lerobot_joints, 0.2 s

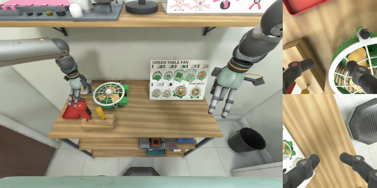R joints 151 52 -140 123 -74 29 -11, 432 -315 325, 0 0 -100, -94 33 0, 30, tips 0 -25 145, 23 102 129, 0 23 147, -23 102 129. L joints 110 44 -129 83 -68 23 -77, 569 347 159, -8 -8 -99, 91 -41 -4, 50, tips 0 35 145, 23 -102 129, 0 -33 147, -23 -102 129. Torso joints 772. Base. Head 0 50. Camera 132 0 694, 64 0 -77, 0 -100 0
{"right_j1.pos": 151.2, "right_j2.pos": 52.2, "right_j3.pos": -139.8, "right_j4.pos": 123.5, "right_j5.pos": -74.3, "right_j6.pos": 29.3, "right_j7.pos": -10.7, "right_grip.pos": 24, "right_thumb_x.pos": 0.0, "right_thumb_y.pos": -24.9, "right_thumb_z.pos": 145.0, "right_index_x.pos": 23.0, "right_index_y.pos": 102.4, "right_index_z.pos": 129.0, "right_middle_x.pos": 0.0, "right_middle_y.pos": 23.0, "right_middle_z.pos": 146.7, "right_ring_x.pos": -23.0, "right_ring_y.pos": 102.4, "right_ring_z.pos": 129.0, "left_j1.pos": 110.1, "left_j2.pos": 43.7, "left_j3.pos": -128.6, "left_j4.pos": 83.2, "left_j5.pos": -68.0, "left_j6.pos": 23.4, "left_j7.pos": -76.5, "left_grip.pos": 40, "left_thumb_x.pos": 0.0, "left_thumb_y.pos": 34.7, "left_thumb_z.pos": 145.1, "left_index_x.pos": 23.0, "left_index_y.pos": -102.3, "left_index_z.pos": 129.3, "left_middle_x.pos": 0.0, "left_middle_y.pos": -32.8, "left_middle_z.pos": 146.6, "left_ring_x.pos": -23.0, "left_ring_y.pos": -102.3, "left_ring_z.pos": 129.3, "t1.pos": 772.2, "forward.pos": 0.0, "left.pos": 0.0, "turn_left.pos": 0.0, "pan.pos": 0.1, "tilt.pos": 50.1}

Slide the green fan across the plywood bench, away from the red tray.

{"right_j1.pos": 151.3, "right_j2.pos": 52.3, "right_j3.pos": -139.8, "right_j4.pos": 123.5, "right_j5.pos": -74.3, "right_j6.pos": 29.4, "right_j7.pos": -10.7, "right_grip.pos": 24, "right_thumb_x.pos": 0.0, "right_thumb_y.pos": -24.6, "right_thumb_z.pos": 145.5, "right_index_x.pos": 23.0, "right_index_y.pos": 102.8, "right_index_z.pos": 128.6, "right_middle_x.pos": 0.0, "right_middle_y.pos": 22.7, "right_middle_z.pos": 146.8, "right_ring_x.pos": -23.0, "right_ring_y.pos": 102.8, "right_ring_z.pos": 128.6, "left_j1.pos": 107.6, "left_j2.pos": 34.7, "left_j3.pos": -127.9, "left_j4.pos": 76.2, "left_j5.pos": -67.6, "left_j6.pos": 27.8, "left_j7.pos": -82.5, "left_grip.pos": 40, "left_thumb_x.pos": 0.0, "left_thumb_y.pos": 35.1, "left_thumb_z.pos": 145.1, "left_index_x.pos": 23.0, "left_index_y.pos": -102.3, "left_index_z.pos": 129.4, "left_middle_x.pos": 0.0, "left_middle_y.pos": -33.4, "left_middle_z.pos": 146.5, "left_ring_x.pos": -23.0, "left_ring_y.pos": -102.3, "left_ring_z.pos": 129.4, "t1.pos": 772.2, "forward.pos": 0.0, "left.pos": 0.1, "turn_left.pos": 0.0, "pan.pos": 0.1, "tilt.pos": 50.0}
